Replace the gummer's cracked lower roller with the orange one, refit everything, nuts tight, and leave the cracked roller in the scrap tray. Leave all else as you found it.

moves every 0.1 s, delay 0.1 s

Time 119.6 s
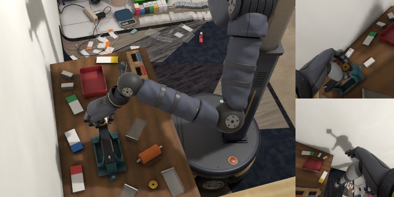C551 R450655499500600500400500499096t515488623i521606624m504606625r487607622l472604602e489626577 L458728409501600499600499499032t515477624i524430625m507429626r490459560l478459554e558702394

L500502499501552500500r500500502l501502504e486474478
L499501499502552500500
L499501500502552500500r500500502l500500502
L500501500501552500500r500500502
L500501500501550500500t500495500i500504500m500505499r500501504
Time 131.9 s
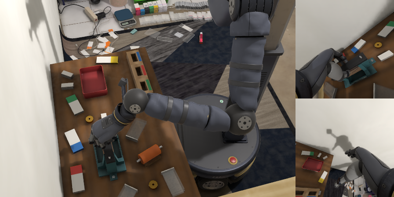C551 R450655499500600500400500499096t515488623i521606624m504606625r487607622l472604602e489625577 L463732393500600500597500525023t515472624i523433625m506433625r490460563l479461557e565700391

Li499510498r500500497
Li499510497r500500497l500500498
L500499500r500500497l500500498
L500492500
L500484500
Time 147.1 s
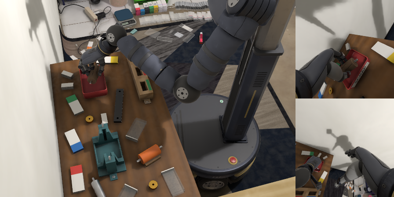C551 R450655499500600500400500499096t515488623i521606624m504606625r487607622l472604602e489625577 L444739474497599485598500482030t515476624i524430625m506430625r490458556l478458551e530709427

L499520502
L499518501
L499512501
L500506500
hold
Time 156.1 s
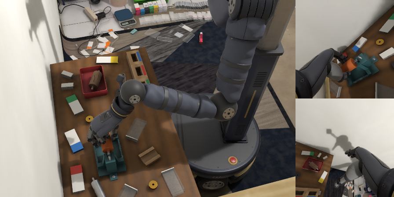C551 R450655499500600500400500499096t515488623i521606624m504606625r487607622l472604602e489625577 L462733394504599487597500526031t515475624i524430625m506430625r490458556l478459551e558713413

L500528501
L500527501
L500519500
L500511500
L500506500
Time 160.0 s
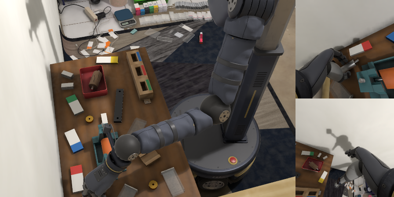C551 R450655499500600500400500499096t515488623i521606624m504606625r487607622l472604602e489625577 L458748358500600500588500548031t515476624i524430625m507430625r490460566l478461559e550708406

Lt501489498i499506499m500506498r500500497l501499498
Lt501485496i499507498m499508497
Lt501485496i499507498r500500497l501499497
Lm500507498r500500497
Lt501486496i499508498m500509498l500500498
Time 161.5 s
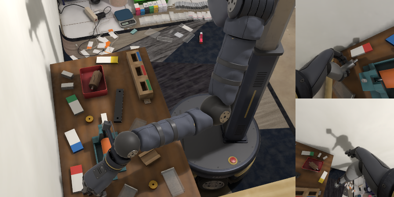C551 R450655498500600500400500499096t515488623i521606624m504606625r487607622l472604602e489625577 L458738359499600500588500548021t515471623i524435625m507435625r490458557l478458551e551707403

L504457531500507500500
L505469542500510500500
L506480549500511499500e503506510
L506493552500511499500
L506503550500511500500
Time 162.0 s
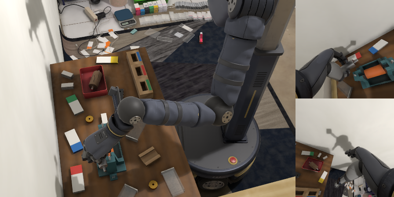C551 R450655499500600500400500499096t515488623i521606624m504606625r487607622l472604602e489625577 L461720379500600499594501533021t515471624i524435625m507435625r490458556l478458551e553710407

L505516537501508500500
L502524521501505500500
L501521509
L501513503
L500505500
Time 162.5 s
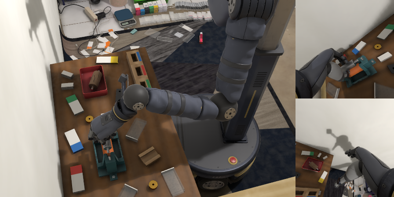C551 R450655499500600500400500499096t515488623i521606624m504606625r487607622l472604602e489625577 L463729393500600500597500523021t515471624i524435625m507435625r490458556l478458551e558713412

hold
hold
hold
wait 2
L499505500500499500500
L499511500500498500500t502482495r500499499
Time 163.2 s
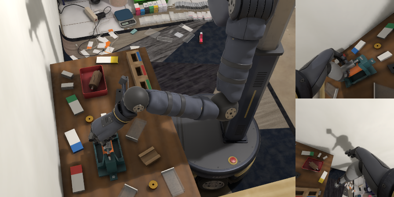C551 R450655499500600500400500499096t515488623i521606624m504606625r487607622l472604602e489625577 L463729393500600500597500523021t515471624i524435625m507435625r490458556l478458551e558713412

L499516501
L500518501
L501514500
L501508500
L500503500
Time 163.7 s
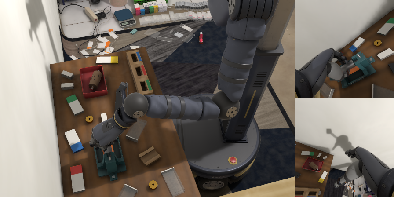C551 R450655499500600500400500499096t515488623i521606624m504606625r487607622l472604602e489625577 L462737393500600500597500525021t516471624i524435625m507435625r490457556l478458551e560714414

hold
hold
L500502500t502486496i499506499m499507498
Lt500495499i500502500m500502500
Lt500501500i500499500m500499500
Lt500502500i500498500m500498500
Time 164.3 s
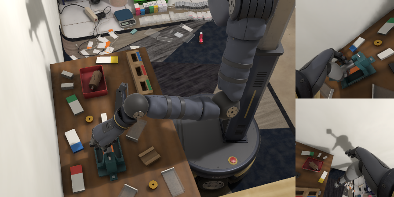C551 R450655499500600500400500499096t515488623i521606624m504606625r487607622l472604602e489625577 L462738393500600500597500525022t516471624i524434625m507434625r490457556l478458551e560714414

Lt500502500i500498500
Lm500499500
L500499500t500503500i500497500m500497500
L500488500t500505500i500496500m500495500r500502504l501502503
L500475501t500505500i500496500r500501504l501503504
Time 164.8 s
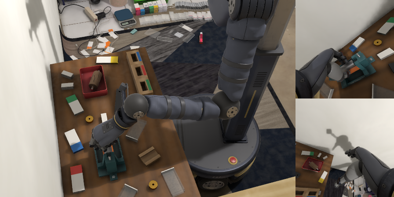C551 R450655499500600500400500499096t515488623i521606624m504606625r487607622l472604602e489625577 L462737393500600500597500525029t515475624i524431625m507431625r490457556l478458551e560714414

L501461506500501500500r500502507l500501503
L502454514500502500500l501502503
L504469531500504500500i500499500m499499500r500500504l501502503
L506491546500507500500r500500502
L506510553500508499500r500500502l500500502
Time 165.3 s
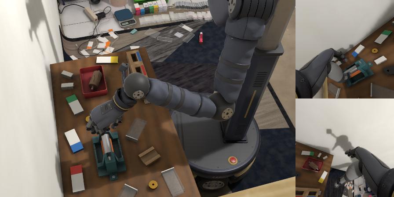C551 R450655499500600500400500499096t515488623i521606624m504606625r487607622l472604602e489625577 L464719403499600500598501520037t515479624i524427625m506427625r490459564l479462557e556713414

L506522553500508499500
L507527552500507500500r500500501
L507527551500507500500r500500501l500499501
L506528550501507500500
L505530547501507500500e512503509
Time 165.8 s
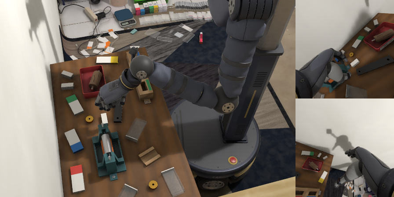C551 R450655499500600500400500499096t515488623i521606624m504606625r487607622l472604602e489625577 L467730432500600499600500506037t515479624i524427625m506427625r490460566l479461559e564718426

L504533536500506500500l500500501e512501502
L503532522e510502503
L502524511501501500500e507502504
L501514503
L500507501
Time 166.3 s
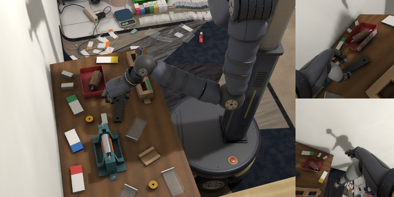C551 R450655499500600500400500499096t515488623i521606624m504606625r487607622l472604602e489625577 L469745446500600500600500499037t515479624i524427625m506427625r490460566l478461560e568719427

hold
hold
hold
L501508500500501501500
L502515500t500497500i500503500m500503500
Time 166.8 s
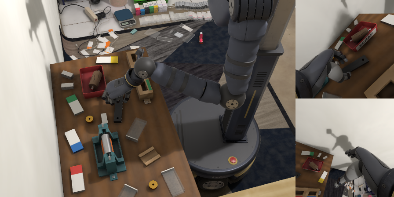C551 R450655499500600500400500499096t515488623i521606624m504606625r487607622l472604602e489625577 L469747446499600500600501499037t515479624i524427625m506427625r490460566l478461560e569719427

L502515500t500495500i499503500l500500499
L500510500t500498500i500502500l501500500
L500506501t500494499i499503499m500503499r500500499l501500499
Lt499501500i500501500m501500500r499500500l501500500
hold
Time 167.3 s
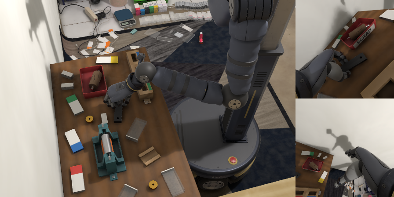C551 R450655499500600500400500499096t515488623i521606624m504606625r487607622l472604602e489625577 L469752446499600500600501498029t515475624i523431625m506430625r490460566l479461559e571719428

L500501499t500499501i500502501m500503501
Lt500496500i500504500m500505500
Li500505500m500505500
Lt500499500m500501500
Lt500492498i500504499m499503498r501500499
Lt501484496i499507498m499507497r501500497l500500498
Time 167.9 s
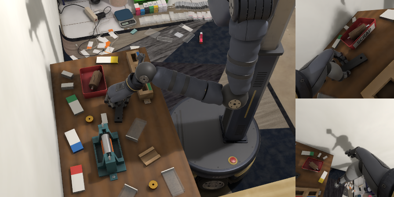C551 R450655499500600500400500499096t515488623i521606624m504606625r487607622l472604602e489625577 L469752446499600500600501499026t515475625i524434626m507433626r490460566l479461559e571719427

Lt502478493i499509497m499510496r500500497
Lr500500497l501500497
Lt502480494i499510497r500500497
Lr500500497l501499497
Lr500500497
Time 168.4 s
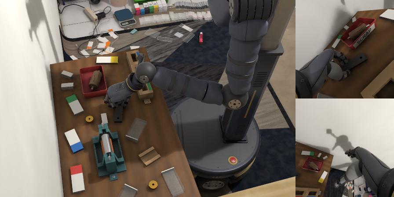C551 R450655499500600500400500499096t515488623i521606624m504606625r487607622l472604602e489625577 L469752446499600500600501499023t515472624i524434625m506434625r490460562l480461556e571719427

L500499500
L500489500r500499497l500500498
L500477500
L499463497
L498453491500499500500m500510497r499499498l500499499
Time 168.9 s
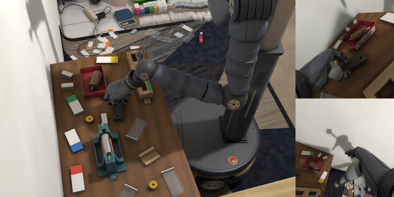C551 R450655499500600500400500499096t515488623i521606624m504606625r487607622l472604602e489625577 L469746446499600500600501499023t515472624i524434625m506434625r491459558l479460553e570719427

L497454479500497499500
L496462466500495499500
L494475455500493500500r500498499l500499499
L493486449500492500500
L493493446500492499500
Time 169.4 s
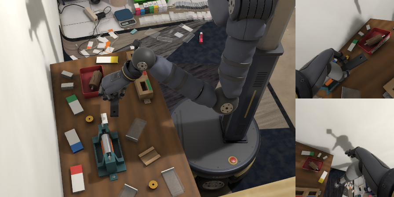C551 R450655499500600500400500499096t515488623i521606624m504606625r487607622l472604602e489625577 L467725432499600500600501506023t515472624i524434625m506434625r490458556l478459552e561716420

L492495446500492500500
L492496446500492500500
L493497448499492500500
L495502457499493500500
L496509468500495500500
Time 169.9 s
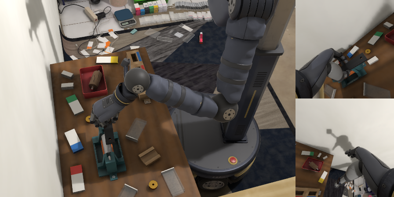C551 R450655499500600500400500499096t515488623i521606624m504606625r487607622l472604602e489625577 L463721400500600500598500522023t515472624i524434625m506434625r490457556l478458551e557711408

L498511483
L499509494499499500500
L500506499
hold
hold
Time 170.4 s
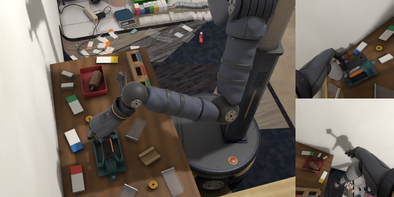C551 R450655499500600500400500499096t515488623i521606624m504606625r487607622l472604602e489625577 L462725393500600500597500526023t515472624i524434625m506434625r490457556l478458551e558711407

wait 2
L501503500
L501504500501501501500
L500505500
L500506500500500500500
L500507500
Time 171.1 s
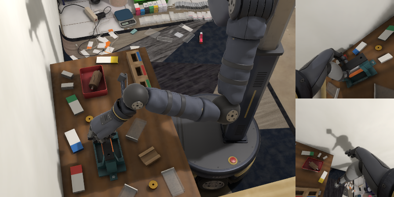C551 R451655499500600500400500499096t515488623i521606624m504606625r487607622l472604602e489625577 L462727393499600501597500525023t515472624i524434625m506434625r490457556l478458551e559711408

L500507500
L500507500
L500507501
L500507501
L501506500
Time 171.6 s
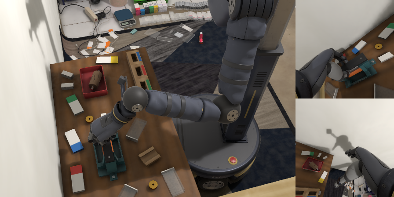C551 R450655499500600500400500499096t515488623i521606624m504606625r487607622l472604602e489625577 L462730393500600500597500525023t515472624i524434625m506434625r490457556l478458551e560712409

L500506500
L500504500
L500502500
Lt503480494i498511497
hold
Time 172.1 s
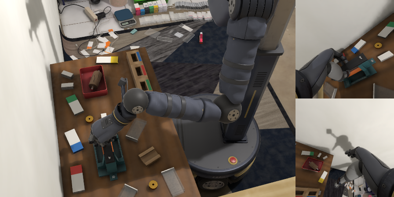C551 R451655499500600500400500499096t515488623i521606624m504606625r487607622l472604602e489625577 L462732393500600500597500525023t515472624i524434625m506434625r490457556l478458551e560712409

Lt502484496i498509498m500508497
Lt501494499i500503499m500503499
Lt500501500i501499500m500499500
Lt500502500i501498500m500498500
Lt500503500i500497500m500497500
hold
Lm500498500
Li500499500r500501502l500500502
L500500501t500502500i500497500m500497500r500502506l500501504
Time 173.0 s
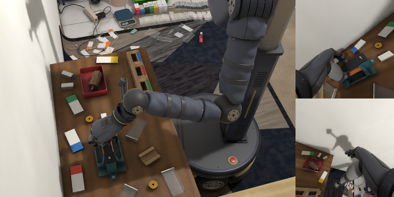C551 R450655499500600500400500499096t515488623i521606624m504606625r487607622l472604602e489625577 L462732393500600500597500525031t515477624i524431625m506430625r490457556l478458551e560712409

L499491503t500503500i500497500m500497500r500502504l501502506
L496481507500499500500r500503504l500501503
L488477520500496500500r500502504l500500502e477500509
L480479535500493500500i500499500l500500502
L474485545500491500500
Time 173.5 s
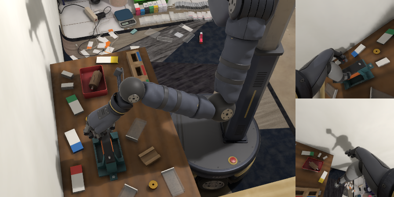C551 R451654498500600500400500499096t515488623i521606624m504606625r487607622l472604602e489625577 L457723402500600501595500530037t515479624i524427625m506427625r490461564l478460557e552712413

L473492547500491500500r500499502
L474503547500491500500l500500501
L475514544500491500500
L481530534500493500500e489500514
L487543522500496500500l501501501e501501503
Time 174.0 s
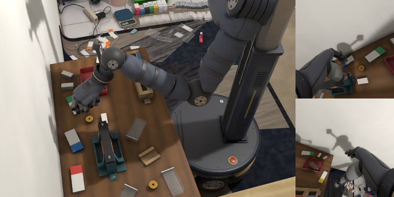C551 R450655499500600500400500499096t515488623i521606624m504606625r487607622l472604602e489625577 L444727426500600500589500546037t515479624i524427625m506427625r490460566l478460559e539713427

L495546510e508504503
L499539504e509504503
L500526500
L500515500
L500507500
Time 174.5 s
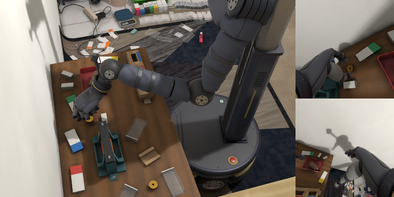C551 R450655499500600500400500499096t515488623i521606624m504606625r487607622l472604602e489625577 L442743428500600500588500547037t515479624i524427625m506427625r490460566l479461560e542714428

hold
hold
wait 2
L500510500500499500500
L501519499t500497500i500503500m500503500
L501518500t500495499m500503499e503501497
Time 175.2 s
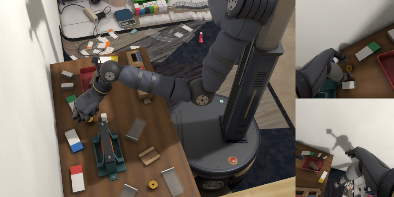C551 R450655499500600500400500499096t515488623i521606624m504606625r487607622l472604602e489625577 L442746428500600500588500547037t515479624i524427625m506427625r490460566l479461560e543715428

L500512500t500497500m500502500e501499494
L500507499499500500500t500495499i499503499m500503499l500500499e500499495
Lt500502500i500501500m500499500l500501500
Lt500501500m500499500l500500501
Lt500498501i500503501m500503501l500500501
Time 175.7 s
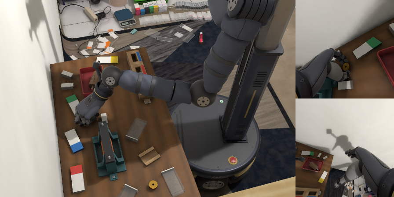C551 R450655499500600500400500499096t515488623i521606624m504606625r487607622l472604602e489625577 L442751428500600500588500547031t515476624i524431625m506430625r490460566l479461560e544715427

Li500505500
Lt500496500i500506500m500505500
Lt500495500i500506500m500506500
Lt500499500i500501500m500506500
Lm500503500
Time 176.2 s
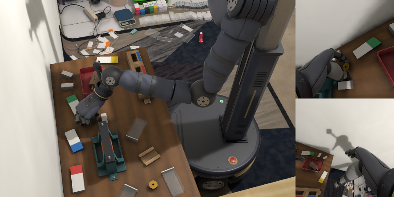C551 R450655499500600500400500499096t515488623i521606624m504606625r487607622l472604602e489625577 L442751428500600500588500547023t515474625i524435626m506437626r490460566l479461560e544715427

Lt501492498i499505498m500502498l500500499
Lt501486496i499508497m500504497r500500497l501500497
Li499508498
Lr500500497l501500497
Lr500500497l501500497
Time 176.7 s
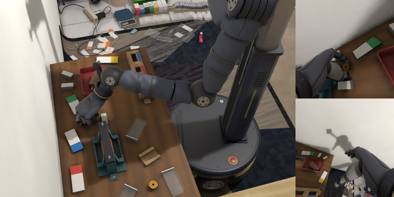C551 R450655499500600500400500499096t515488623i521606624m504606625r487607622l472604602e489625577 L442751428500600500588500547021t515472624i524436625m507437625r490460563l479461557e544715427

Lr500500497
Lr500500497l500500498
L500499500r500500497l500500498
L500490500
L501478498500498500500t501487497m499505498r500499498l500499498
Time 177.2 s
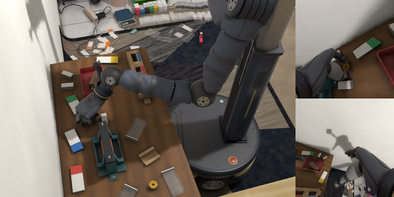C551 R450655499500600500400500499096t515488623i521606624m504606625r487607622l472604602e489625577 L442749428500600500588500547021t515472624i524436626m507437625r491460559l479461553e543715427

L505464494500494500500
L510456489500490500500i498509498
L515458482500484500500t501485496m500506498r499499499l500499499
L520464476500479500500t501484495i498510497m500507497
L523472472500475500500r499499499l500499499
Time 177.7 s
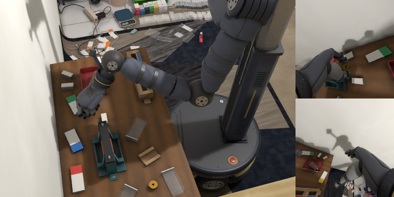C551 R450655499500600500400500499096t515488623i521606624m504606625r487607622l472604602e489625577 L449728420499600500574501567021t515472624i524436626m506437625r490459557l478459552e541714427

L524480471501474499500r500499499l500499499
L521491475501477499500
L516500480500482499500
L510506488499490500500
L504508496499496500500
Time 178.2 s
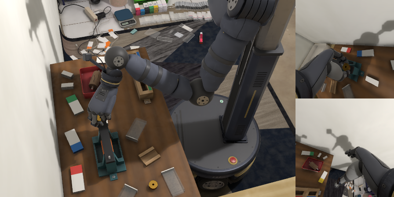C551 R450655499500600500400500499096t515488623i521606624m504606625r487607622l472604602e489625577 L458723409499600501547500588020t514472624i524437626m506437625r490458556l478458551e541714428

hold
L500503500
hold
L500501500
hold
L500504501e498498496
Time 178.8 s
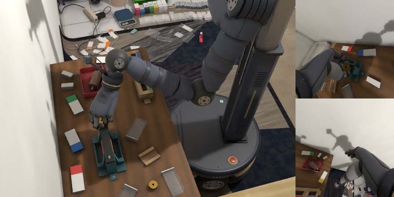C551 R450655499500600500400500499096t515488623i521606624m504606625r487607622l472604602e489625577 L459725408499600500545500589020t514472624i524437626m506437625r490458556l478458551e543715428

L499507501500500499500
L500508500
L500506500500501500500
L500504500500510500500
L500502500500521500500
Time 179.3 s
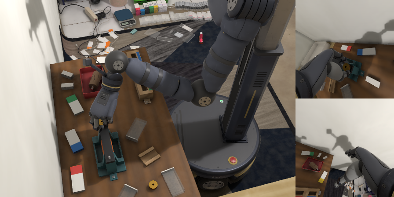C551 R450655499500600500400500499096t515488623i521606624m504606625r487607622l472604602e489625577 L458728409500600500546500589020t514472624i524436626m506437625r490458556l478458551e543715428

L500502500501535500500
L500502500501545500500
L500501500500542501500
L500501500500534501500
L500501500501523500500
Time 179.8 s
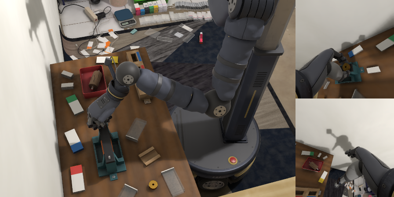C551 R451655499500600500400500499096t515488623i521606624m504606625r487607622l472604602e489625577 L458728409500600500592500539020t514472624i524437626m506437625r490458556l478458551e555712410

L500501500501512500500
L500501500500505500500
Lt503483495m500506498r500499500
hold
hold
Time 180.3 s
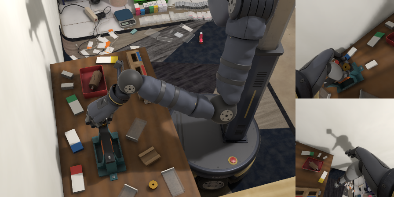C551 R450655499500600500400500499096t515488623i521606624m504606625r487607622l472604602e489625577 L458728409500600500597500523021t515472624i524437626m506437625r490457556l478458551e556711408

Lt501491498i499505499m500503499
L499501501t499500500i500501500m500500499r500501500
L493500509t500501500i500499500m500498500
L486500516t500502500i500497500m500497500
L479500513t502502500i500495500m500496500
L476501504t501504499i500491499m500493500r500501502l500501501
L486502496i500493500r500501506l501502505
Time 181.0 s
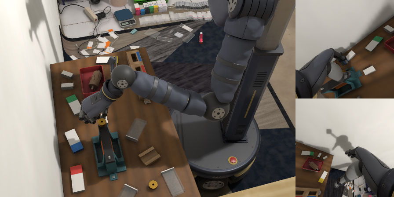C551 R450655499500600500400500499096t515488623i521606624m504606625r487607622l472604602e489625577 L450728413501600500597499523031t515478624i524431626m506432625r490458556l478459551e548710410

L500501493t500502500m500496501l500501504
L512501494i500499500l501502504
L517501495r500500502l500501504
L516501491m500499500r500500502l501501504
L511502485t494503500r500500502
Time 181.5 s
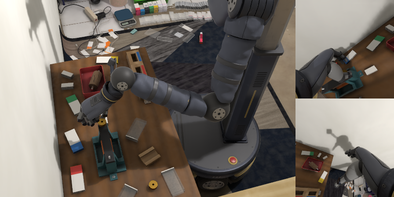C551 R450655499500600500400500499096t515488623i521606624m504606625r487607622l472604602e489625577 L454728411500600500597500523036t519478624i524427625m506428626r490459563l479461557e551710409

L503502482t494500500r500500502
L494502482t494497500r500500502
L486501489t496495500
L482501497t498494499
L484501507t501494499
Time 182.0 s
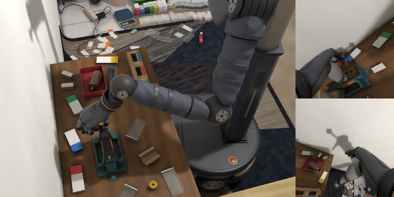C551 R451655498500600500400500499096t515488623i521606624m504606625r487607622l472604602e489625577 L452728403500600500597499523041t510483625i524427625m506427625r490459565l479461559e551709406

L489501514t504494499
L498501518t506496500
L507501519t509500501
L515502513t508506502
L519503505t505510502
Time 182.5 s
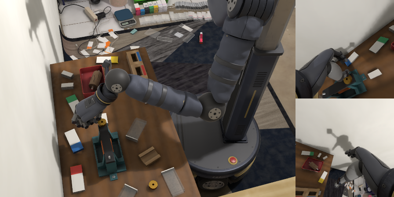C551 R450655499500600500400500499096t515488623i521606624m504606625r487607622l472604602e489625577 L449727410500600500597500522026t515468622i524427625m506427625r490459565l479461559e547709409

L518504495t501513502
L514504486t497513502
L505503482t494510501
L497503482t492504500
L488502488t493499500
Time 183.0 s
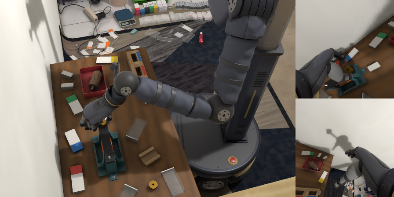C551 R451654499500600500400500499096t515488623i521606624m504606625r487607622l472604602e489625577 L455728406500600500597500523045t519487625i524427625m506427625r490459565l479461559e553710407

L483502495t495495500
L484501505t498492500
L487501513t502490500
L495501519t507490500
L505502521t510495500
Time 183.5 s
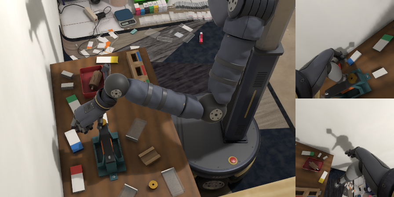C551 R450655498500600500400500499096t515488623i521606624m504606625r487607622l472604602e489625577 L448728406500600500597500523033t506475623i524427625m506427625r490459565l479461559e547709408

L514502517t512502501
L520503508t509509502
L520504497t504513502
L515504487t499513502
L506503482t496510501
